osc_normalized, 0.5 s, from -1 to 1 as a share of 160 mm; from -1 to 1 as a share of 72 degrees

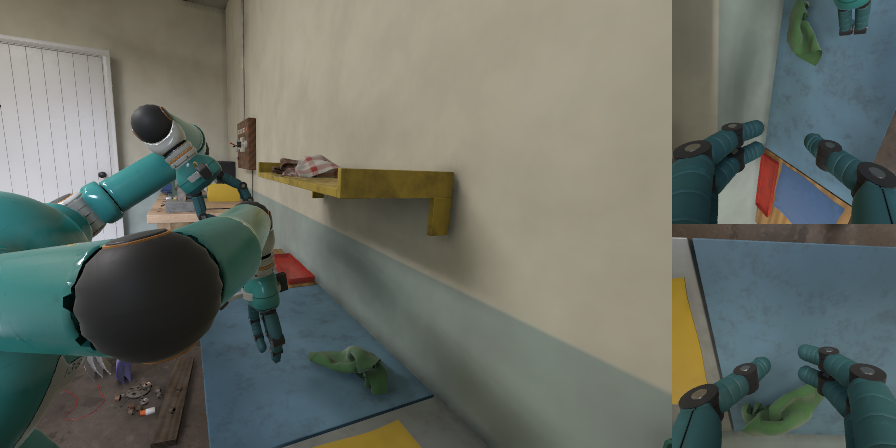R 467 -192 94, 16 -1 -99, -9 100 -2, 26, tips 0 -22 146, 12 21 147, -12 21 147. L 437 7 305, 64 -1 -77, -76 -10 -64, 38, tips 0 28 145, 12 -27 147, -12 -27 147. Base. Camera 335 -725 427, 42 89 -18, 91 -42 4

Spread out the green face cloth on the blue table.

[0.129, -0.012, 0.015, 0.003, -0.058, -0.011, 0.59, 0.000, 0.000, 0.000, 0.000, 0.000, 0.000, 0.000, 0.000, 0.000, 0.238, -0.171, -0.799, -0.006, 0.181, 0.002, 0.40, 0.000, 0.000, 0.000, 0.000, 0.000, 0.000, 0.000, 0.000, 0.000, 0.000, 0.000, 0.000]
